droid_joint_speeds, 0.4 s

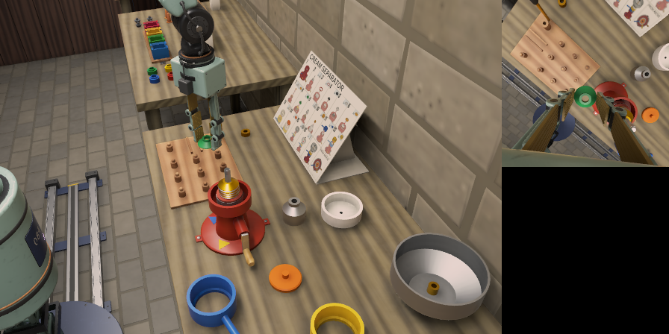R joints -8 30 124 2 26 -29, 639 89 236, 0 1 -100, 57 -82 -1, 56. Torso joints 161. Camera 487 -977 974, 20 76 -62, 96 -28 -4

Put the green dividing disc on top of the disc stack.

[0.34, -0.08, -0.07, 0.00, 0.15, -0.34, 0.70, 0.000]
